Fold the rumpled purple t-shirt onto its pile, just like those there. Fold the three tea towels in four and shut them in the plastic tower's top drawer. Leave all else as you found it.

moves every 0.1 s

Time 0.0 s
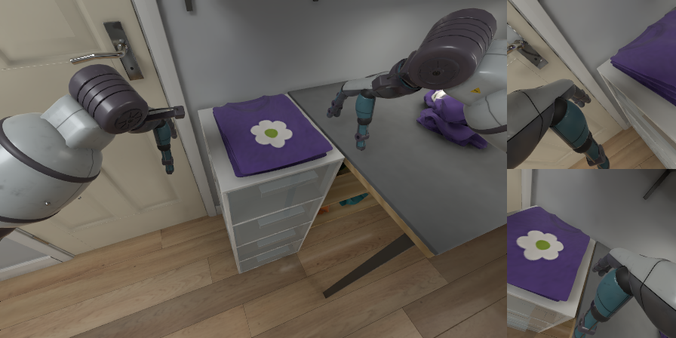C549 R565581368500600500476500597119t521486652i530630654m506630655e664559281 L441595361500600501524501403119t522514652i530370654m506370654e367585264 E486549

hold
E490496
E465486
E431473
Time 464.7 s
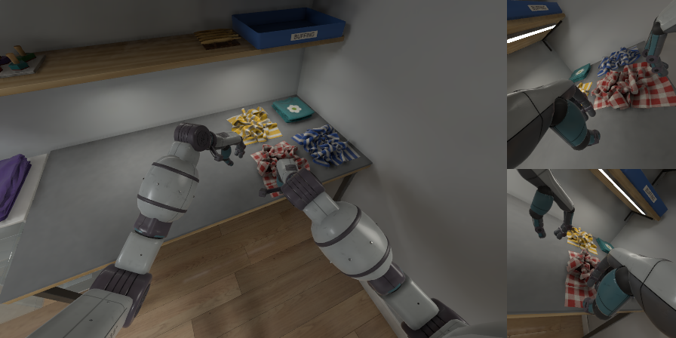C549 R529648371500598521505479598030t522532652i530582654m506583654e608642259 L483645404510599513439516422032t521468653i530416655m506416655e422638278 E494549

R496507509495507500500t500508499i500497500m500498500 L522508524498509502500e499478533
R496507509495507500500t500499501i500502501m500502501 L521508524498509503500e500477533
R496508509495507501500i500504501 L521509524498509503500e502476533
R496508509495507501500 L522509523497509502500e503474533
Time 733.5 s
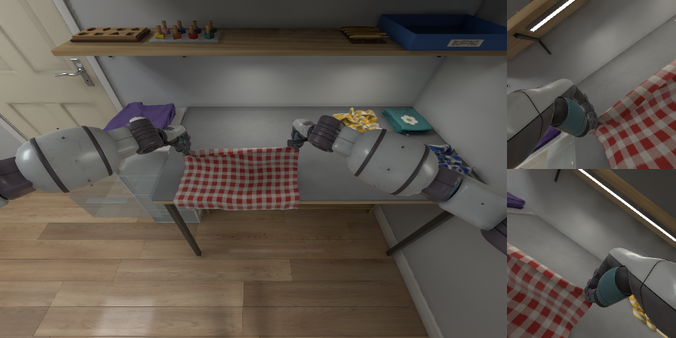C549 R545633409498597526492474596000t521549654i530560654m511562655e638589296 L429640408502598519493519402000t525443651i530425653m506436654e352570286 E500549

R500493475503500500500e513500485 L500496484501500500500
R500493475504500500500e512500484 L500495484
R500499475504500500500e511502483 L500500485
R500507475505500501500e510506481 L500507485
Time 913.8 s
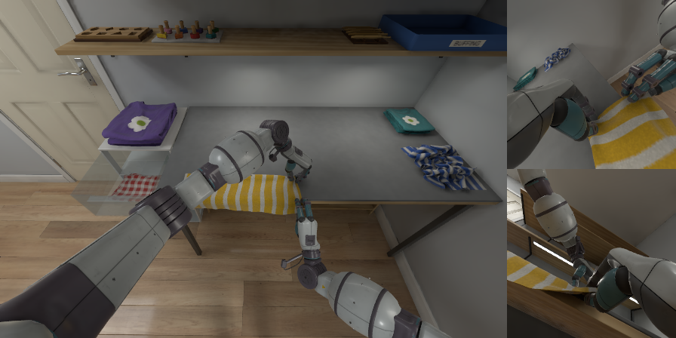C548 R547669361495507600500400507001t521544653i529565655m506565655e623636239 L546664392496600499400496506002t522453654i530431655m506432655e444612318 E500549

Rt500505500i500494499m500494500 L497502501t500494500i500508499m500506500
R500499499t500506500 L496502501t499499499i500502499m500506499
R500499499t500504499m500498499 L496503500t500491497i499508497
Rt502519494i499486495m501493496 Lt502476491i499518493m501509495
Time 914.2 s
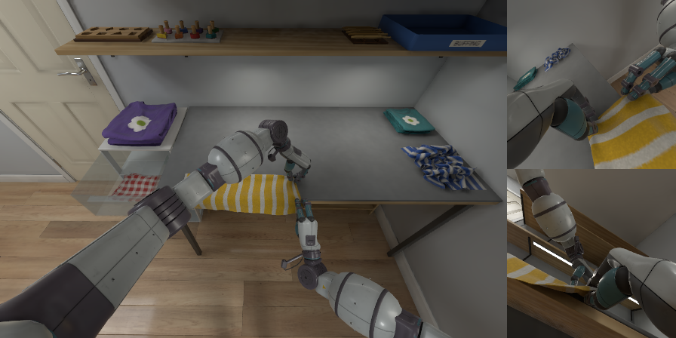C548 R547668361495507600500400507000t521544655i530564655m506562655e624635238 L545664392496600499400496506000t521452654i530433655m506436655e443612318 E500549

Rt503533487i499477491m501489494 L498502501t504464484i498527489m501513493
Rt505543480i498471486m501486492 Lt505459481i498530487m501514493
hold
L499502500i497528486m502511494
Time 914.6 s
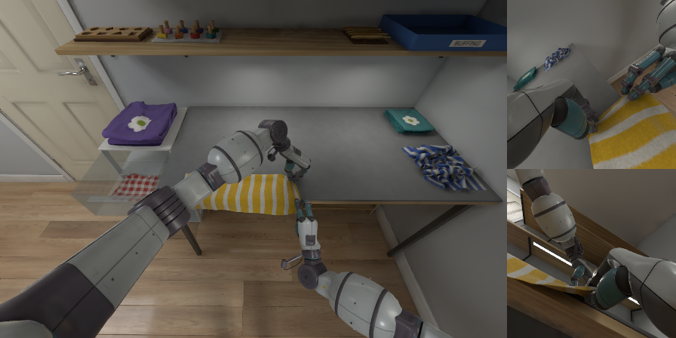C548 R547668361495507600500400507000t521546654i531563655m506561655e624635238 L545664392496600499400496506000t521451654i531435656m504439654e443612318 E500549

Li497529486
hold
hold
R499495499500500497500 L499496500
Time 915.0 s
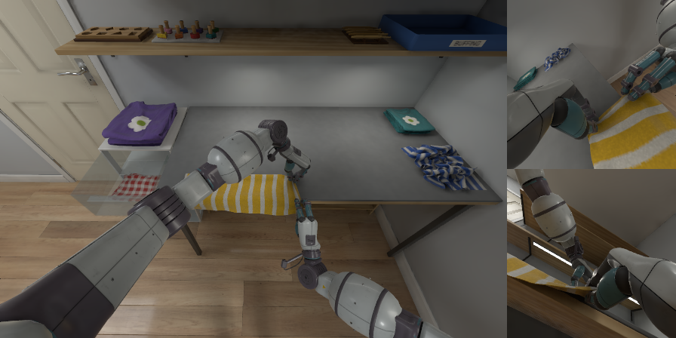C548 R547668361495507600499400507000t521547654i531562655m506561654e624635238 L544664392496600499400496506000t522451654i531435656m505439654e443612318 E500549

R499489499500500494500 L498490500
R499486499500500493500 L498486500e494494505
R499486499500500493500 L499485500
R497485498500500491500 L497484501
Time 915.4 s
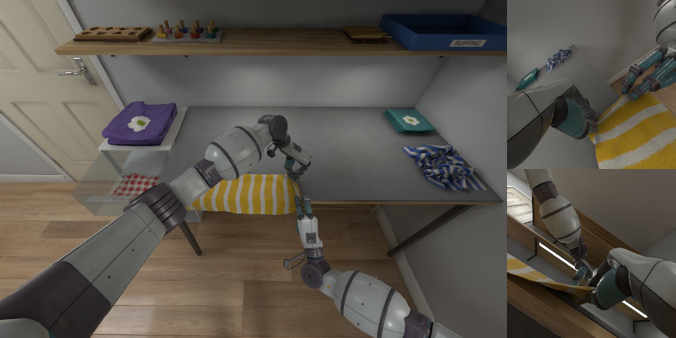C548 R547662360496507600489401507000t521547654i531562655m506561654e628632238 L544658392496600499400496506000t522451654i531435656m505439654e441610319 E500549

R496482499500500488500 L496482501
R494481499500500487500 L495481501
R494481498500500486500 L494482500
R495481498500499486500t506540481 L494481500
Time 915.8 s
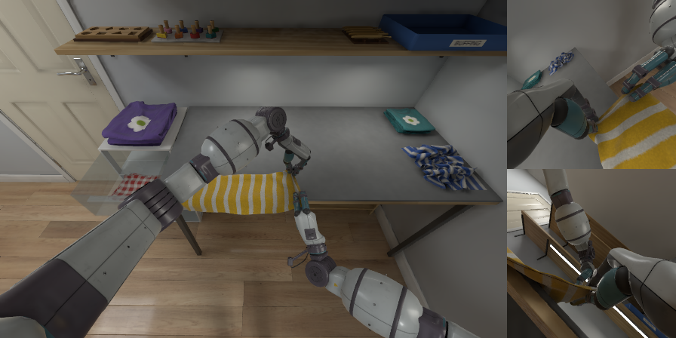C548 R544654360498508600469405507000t521547654i531562655m506561654e633628237 L541650392496600500400496506000t522451654i531435656m505439654e438608321 E500549

R495482498500499488500 L495482501
R497488499500499492500 L498488501
hold
hold
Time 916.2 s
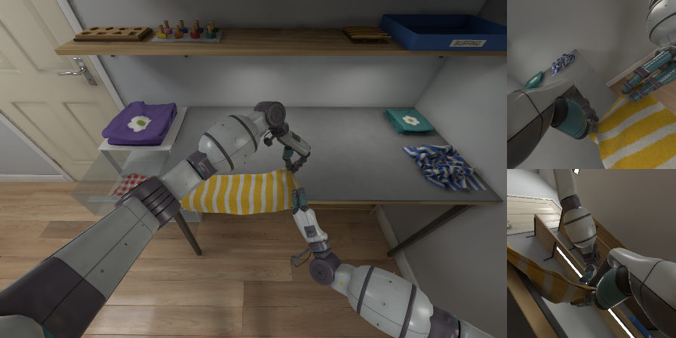C548 R543650360498508600460408507000t521547654i531562655m506561654e637624237 L541646392496600499400496506000t522451654i531435656m505439654e437607321 E500549

hold
hold
hold
L500500501
hold
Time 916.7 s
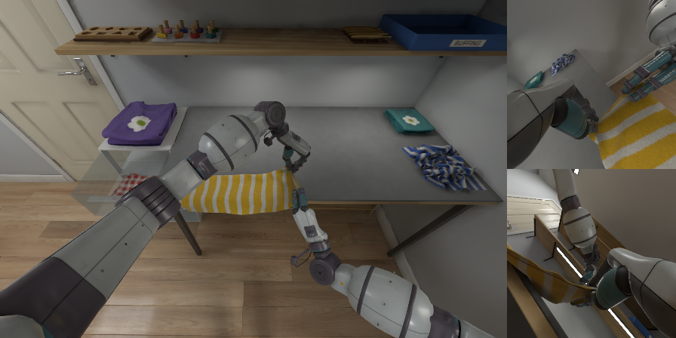C548 R543650360498508600460408507000t521547654i531562655m506561654e637624237 L541646392496600499400496506000t522451654i531435656m505439654e437607322 E500549

R498497499500501498500 L498498501
R491489499500501493500 L491491501
R485481499499500488500 L484484501501499499500
R482477499499500485500 L481481501501499498500
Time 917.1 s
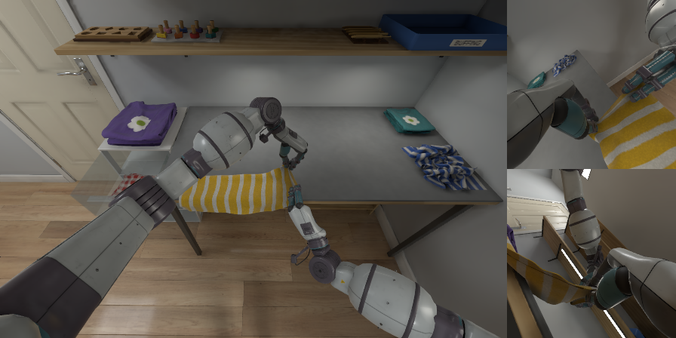C549 R539645360500509600449414507000t521547654i531562655m506561654e638623237 L536641392497600500400497505000t522451654i531435656m505439654e434606321 E500549

R481477499500500484500 L480482501500499498500
R482477499500500485500 L481481502
R483476499500499485500 L482481502499499499500
R482477498500499485500 L482481501499499499500
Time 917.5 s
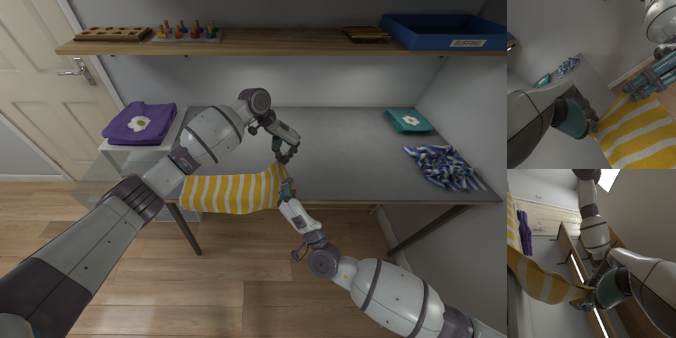C549 R531635360502508600431428507000t520547654i531562655m506561654e640622238 L529633392499600499400499504000t522451654i531435656m505439654e427605321 E500549

R480478498500500485500 L479483501500499499500
R475481498500500486500e493506503 L476485502500499498500
R471485498500499486500e488510505 L472489502500499498500
R469487499500499486500e484514505 L471491502500499498500
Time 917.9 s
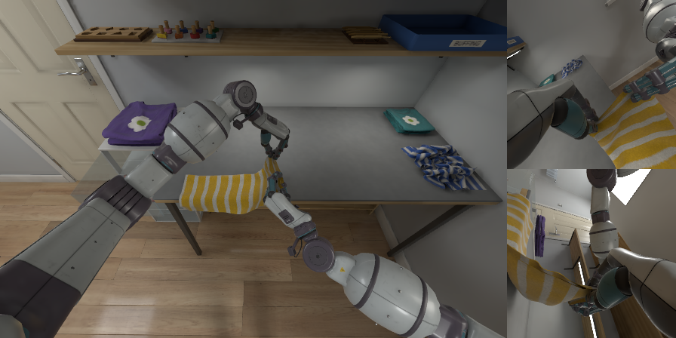C548 R521629360504508600418444507000t520547653i531562655m506561654e636625239 L519627392502600500400502502000t522451654i531435656m505439654e419604319 E500549

R469488499499500486500e482515507 L470492502500499498500
R469486498500500487500e484511514 L470491502500499498500
R469487498500499487500e488506523 L471490502500499498500
R469488498500499487500e490501532 L471491502500499498500
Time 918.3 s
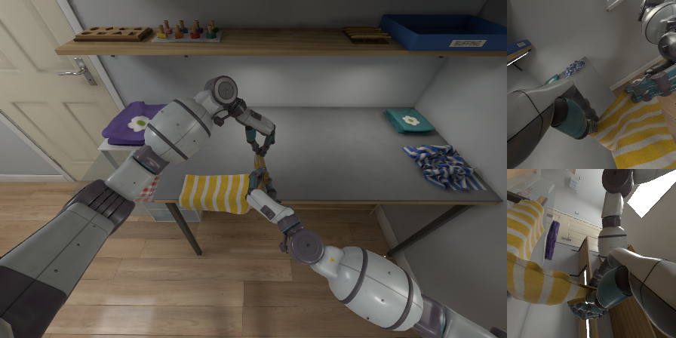C548 R508623361505507600408461507000t520547653i531562655m506561654e630629245 L507623392505600500400505501000t522451654i531435656m505439654e410603316 E500549

R469488498499500486500 L471491503500499498500
R469487499499500486500 L470490503500499498500
R468488498499499486500 L470492502500499498500
R468488497499499486500 L471492502500499497500e480495492
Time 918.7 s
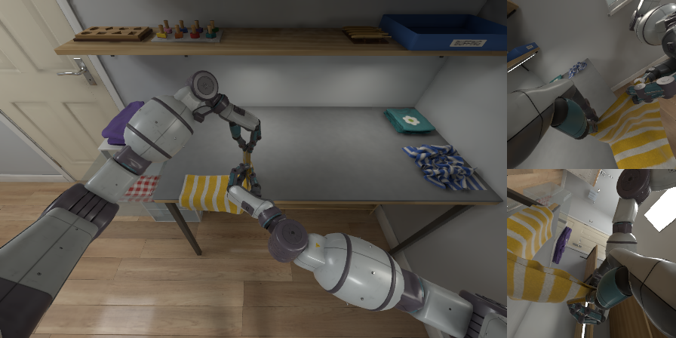C548 R495618361506506600402480507000t520547653i531562655m506561655e625628262 L495619392508600500400508500000t522451654i531435656m505439654e401603312 E500549

R469490497500500487500 L471494502
R469499498500500488500 L471501503500500498500
R469508497499500488500e475503529 L472510502500500498500
R469511498499500488500e474503527 L473512503500500497500
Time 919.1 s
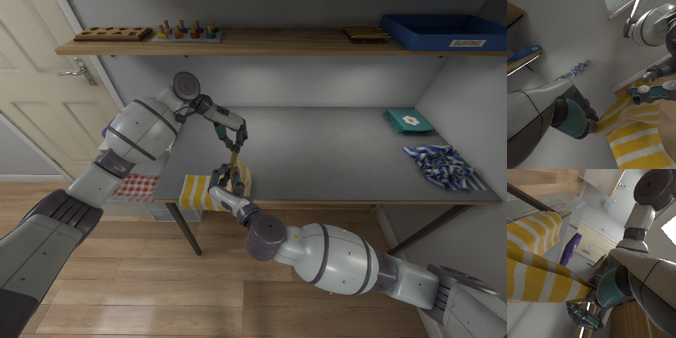C548 R482619361507505600400498508000t520548653i531562655m506561655e615628276 L483620392512599500401512499000t522451654i531435656m505439654e394602308 E500549

R469510498499500489500e472503524 L473511503m502512493
R469511497499500489500e471504521 L473512503500499498500
R470511497500500489500e470504520 L473511502500499498500
R470512497500500488500 L473512502500500498500
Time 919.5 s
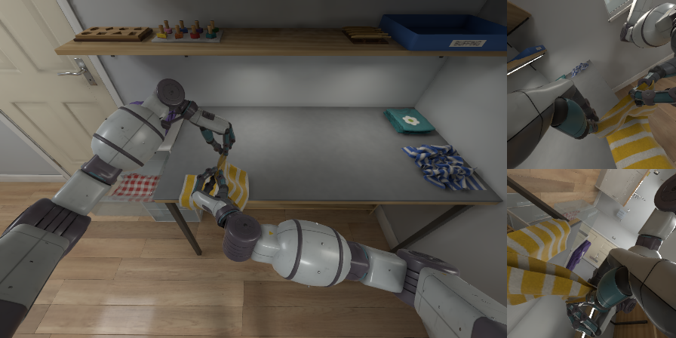C548 R470624361509503600401514508000t520548653i531562655m506561655e603630285 L472624393515599499401515499000t522451654i531435656m506438654e388604303 E500549

R469511497499499488500 L473512503501500498500
R469511498499499489500 L473512503501499497500
R469511498500500489500 L473512503
R468512496500500489500 L473512502500500498500
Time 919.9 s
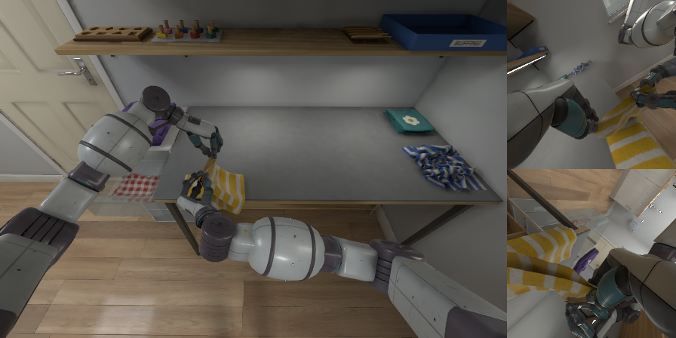C548 R458629361509502600405531508000t520548653i531562655m506561655e590631292 L461629393518598500402518498000t522451654i531435656m506438654e383605298 E500549

R470512496499500489500 L475513503500500498500
R474517497499500490500e471500511 L479518503
R478521497500500491500 L483521503
R481523496500499492500 L485523504
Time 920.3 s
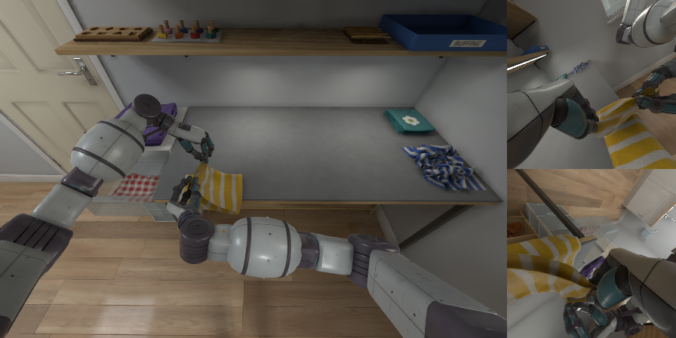C549 R448637361510501600411544508000t520548653i531562655m506561655e577631297 L452636393520598499402520498000t522451654i531435656m506438654e381606294 E500549

R481524496499499492500 L486523503501500500500
R480523496499499492500 L485522503
R480523495500500492500 L485522504
R480523496500500492500 L485523504
